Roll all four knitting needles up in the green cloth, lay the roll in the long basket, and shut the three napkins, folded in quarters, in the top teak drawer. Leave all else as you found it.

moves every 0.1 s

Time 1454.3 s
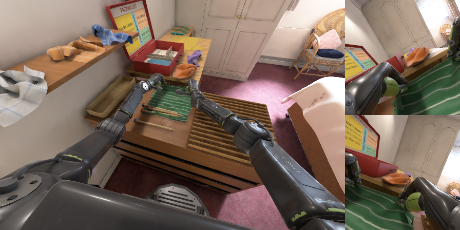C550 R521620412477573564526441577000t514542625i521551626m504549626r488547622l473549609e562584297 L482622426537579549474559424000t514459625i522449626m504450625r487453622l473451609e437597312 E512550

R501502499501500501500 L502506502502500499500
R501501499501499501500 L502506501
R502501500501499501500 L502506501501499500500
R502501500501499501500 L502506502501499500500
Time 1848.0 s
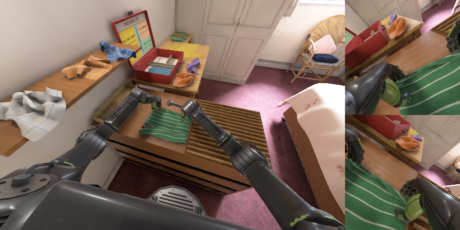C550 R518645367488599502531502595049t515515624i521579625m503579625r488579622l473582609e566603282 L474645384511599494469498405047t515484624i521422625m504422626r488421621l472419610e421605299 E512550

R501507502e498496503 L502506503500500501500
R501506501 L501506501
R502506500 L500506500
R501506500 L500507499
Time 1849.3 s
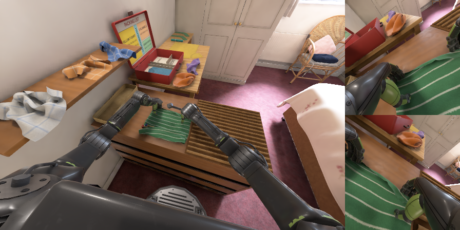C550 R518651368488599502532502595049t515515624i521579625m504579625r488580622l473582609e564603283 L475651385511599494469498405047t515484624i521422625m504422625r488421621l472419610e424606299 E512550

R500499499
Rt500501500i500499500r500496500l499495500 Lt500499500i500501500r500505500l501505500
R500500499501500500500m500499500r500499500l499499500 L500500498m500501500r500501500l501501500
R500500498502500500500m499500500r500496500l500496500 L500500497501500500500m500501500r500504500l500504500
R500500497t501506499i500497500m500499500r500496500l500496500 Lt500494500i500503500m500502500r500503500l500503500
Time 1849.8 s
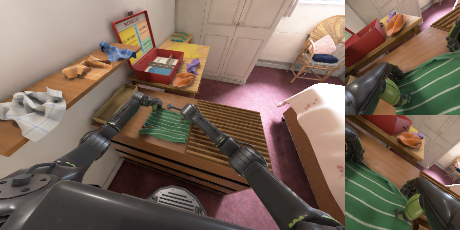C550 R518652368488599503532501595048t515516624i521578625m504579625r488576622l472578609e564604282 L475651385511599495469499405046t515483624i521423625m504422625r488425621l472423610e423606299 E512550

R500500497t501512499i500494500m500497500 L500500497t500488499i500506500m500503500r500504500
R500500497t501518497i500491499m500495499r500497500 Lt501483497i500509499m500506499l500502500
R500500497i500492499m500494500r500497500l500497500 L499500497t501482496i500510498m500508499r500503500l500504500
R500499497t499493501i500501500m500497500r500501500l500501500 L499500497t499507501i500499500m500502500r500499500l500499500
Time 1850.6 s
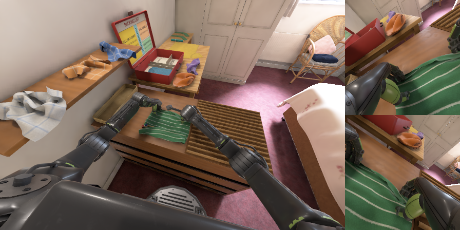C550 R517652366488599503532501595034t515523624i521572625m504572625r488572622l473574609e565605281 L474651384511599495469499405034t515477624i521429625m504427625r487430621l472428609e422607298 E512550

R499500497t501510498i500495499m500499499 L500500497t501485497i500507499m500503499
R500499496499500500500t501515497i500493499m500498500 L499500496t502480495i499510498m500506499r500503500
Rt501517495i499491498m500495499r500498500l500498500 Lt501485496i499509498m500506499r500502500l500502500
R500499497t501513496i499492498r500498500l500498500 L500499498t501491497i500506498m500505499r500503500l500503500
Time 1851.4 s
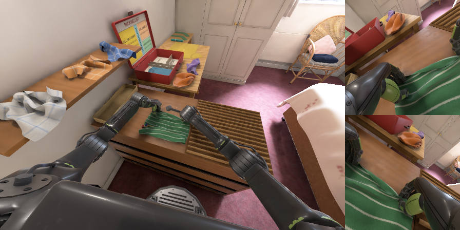C550 R517652365488599502532501595006t516541621i520560624m504565624r488562622l473565609e565605281 L473651382510599494469497405020t515471624i521436625m504435625r487435621l472433609e421607297 E512550

Rt499496502r500497500 Lt501489498i500504499m500501500r500505500l500505500
Rt500497501m500499500l500498500 Lt501491498
Rt500496502i500501501r500499500 Lt500497499i500501499m500501500
Rt500497501r500499500 Lt499509502i500497501m500501501r500496500l500496500
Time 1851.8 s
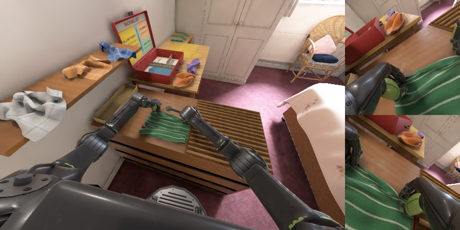C550 R517652364488599502532501595011t516536623i520561625m504564624r488560622l473562609e565605281 L473652382510599494469497405010t516462622i521438624m504435625r487439621l472437609e421607297 E512550

Rl499499500
Rr500498500l499498500
Rt500499500
Rr500499500l500499500 Lm500501500
Rt500498501m500500501
L501500498t500499500i500501500m500502500r500501500l500502500
Rt500498500i501501500r500502500l500502500
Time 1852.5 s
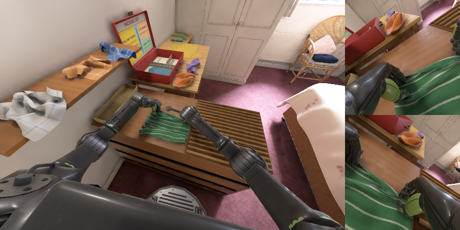C550 R517652364488599502532501595014t515534624i520561625m504564625r488558622l472560609e565605281 L473651382510599494469497405019t515471624i521436626m504436625r487435621l472433609e421607297 E512550

R500499498t500498500m500498500r500504500l500504500 L500500497t501497500i500502500m500501500r500507500l501507500
R500499497r500504500l500504500 L500500496t501490497i500505498m500502499
R500500497t500501500m499500500r500498500l500498500 L499500496t502483494i499509497m500504498
R500499497t501510498i499496499m500499500 L500499496t502481493i499510497m500506499r500502500l500502500
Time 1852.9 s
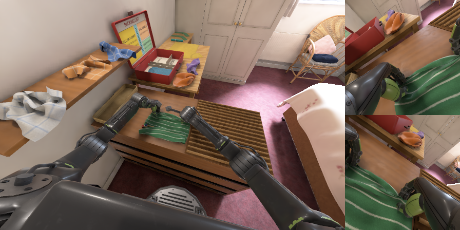C550 R517652364488599502532501595015t515532624i521562625m504562625r488561622l472563609e565606280 L473652381510599494469497405005t516460622i521442624m504439624r487442622l473440609e421607296 E512550

R500499497t502518494i499491498m500497499 L500499497501500499500t502483493i500509497m500505499
R500499497t501517494i499491498m500496499 L500498497t501488495i500508498m500504499r500501500
R500499497t501512496i500493498m500496499r500499500l500499500 L499498497t501493498i500507498r500502500l500502500
R500499497t501510496m500496499r500498500l500498500 L499499497t500501501i499504499m500501500r500502500
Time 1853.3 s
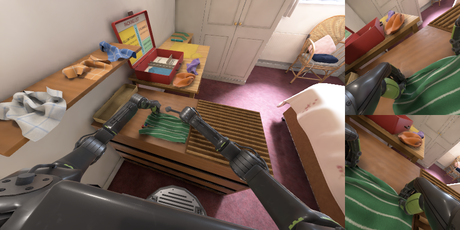C550 R516652363488599502532501595000t516545621i521558625m504560624r488558622l472560609e565606280 L473652380511599494469498405000t516451619i521444624m504444623r487444621l472441609e419608295 E512550

Rt501510496i500491497 L500499496t500503502m500500501r500503500l500503500
R500499498t501511495m500496499r500498500l500498500 L500499496i500504499
R500499497t501512495i499490497 L499499496501500500500t501500500i500504499m500501500
R500499497501500500500t501513495 L499499497t501497500i500504499l500501500
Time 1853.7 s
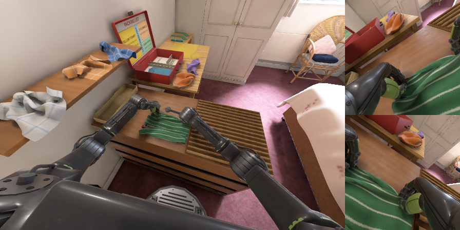C550 R516652362488599502532501595000t516545621i521558625m504557624r488556622l472558609e565606280 L472652379511599495469499405000t515454621i521444624m504444624r487446621l472444609e418608294 E512550

R500499497t501513494i499489496m501497499r500499500l500499500 L500499497501500500500t501500500i500503499
Rt501515494i499487496m501496499r500498500l500498500 L500498497t500505504i500502501m500502502r500505500l500505500
R501499498501500500500t501515493i499487495 Ll500505500
Rt502516493i499486495m500495498 Lt500502502i500504500m500503501r500505500l500505500
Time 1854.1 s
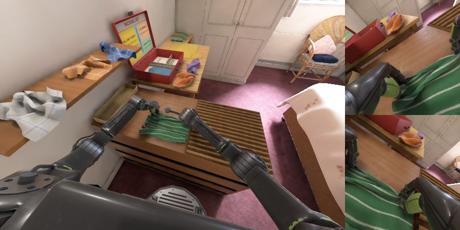C550 R516651362488599504532500595000t516545622i521559625m504557624r488554622l472556609e566607279 L472652378511599496469500405000t515458624i521445626m504446625r487450622l472448609e418608293 E512550

Rt502517492r500499500l500499500 Lt500496500i500505500m500505500
Ri500485495m500495498 Lt500495500i500505500m500505500
Rt502518491i500485494 Lt500495500i500506499m500505500
Rt502519491i499484494m500495498l500499500 L501500498t501494498m500502499
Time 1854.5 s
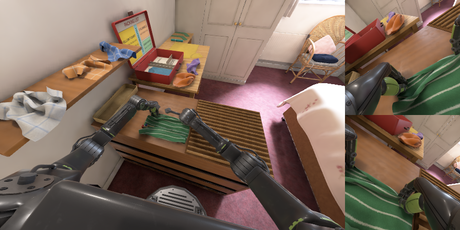C550 R516651362488599504532500595000t516546622i522558626m504556624r488553622l473555609e566607279 L472651378511599496469500405000t515458625i521448626m504450626r487453622l472451609e418608293 E512550

R500499499m500494498r500499500 L501499498t502482493i499512496m500504498
R500497499t502519491 L500498498t504470487i497517492m501508496
R500495498t502520490 L500496498t504468486i497518492m501509496
R500494498i498483493m501494497r500499500l500499500 L500494498
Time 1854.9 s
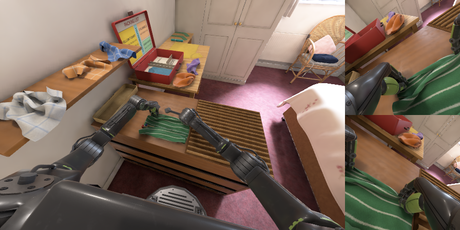C550 R516651361489599504532500595000t516546622i521558626m504555625r488552622l473554609e566607279 L472651377511599496469499405000t514453624i523450626m504452626r487453622l472451609e417608293 E512550

R500494498 L500492498
R500493498 L500492498501500500500m501509495
R500493498 L501492498i497519491
R500493498 L500493498
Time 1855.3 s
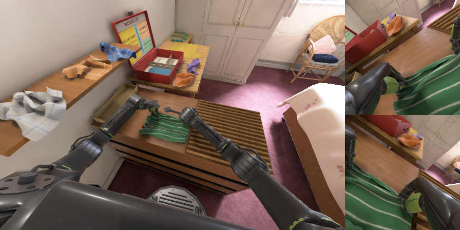C550 R516648361488599504532500595000t515546622i520558626m504555625r488551622l473553609e566607279 L472648377511599496469500405000t513452624i522450626m502452625r487453622l472451609e416608293 E512550

R500493498 L500493498t506472487
R500493498 L500493498
R501493498 L501493498t502505501i499500500m502497500r500496500l501496500
R501494499 L501493498
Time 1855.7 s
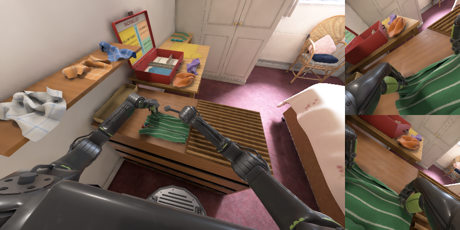C550 R515646360488599504532500595000t515546622i520558626m504555625r488551622l473553609e567606279 L472646376511599496469500405000t513452624i522449626m503452625r487452622l472450609e416607293 E512550

R500495499 L501494498t501505500i499501500l500497500
R500495498 L500496498m500499500
Lt500501499
Lt500499499
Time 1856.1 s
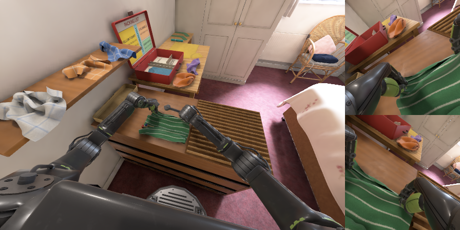C550 R515644360488599504532500595000t515546622i520558626m504555625r488551622l473553609e567606279 L472645376511599496469500405000t514457624i522449626m504450625r487449622l472447609e415607293 E512550

L501498499i500501500
Lt501497499
R500499499 Lm500501500
Lt501497499
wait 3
Lt501498499
hold
R501498499
R501497498 L503497500501500499500t501501500i500498500m500498500r500498500l500498500
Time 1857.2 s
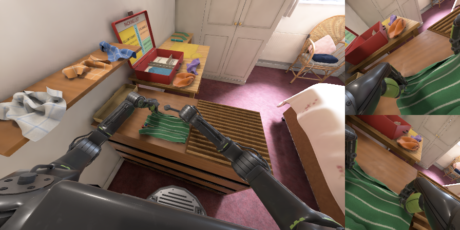C550 R515644360488599504532500595000t515546622i520558626m504555625r488551622l473553609e567606279 L472644376511599496469500405000t513457623i522449626m503450625r487449622l472447609e415607293 E512550

R501495497500500501500 L505496500501500498500t500508501i501490502m500492501r500493500l501494500
R502494496 L506495500502500498500t500510500i501489501m500492499r500492500l500493500
R502493496500500501500 L507495500502500497500t500510501i500491500m500491500r500492500l500494500
R502493495501500501500 L508494501502500497500t501506500r500495500l500494500
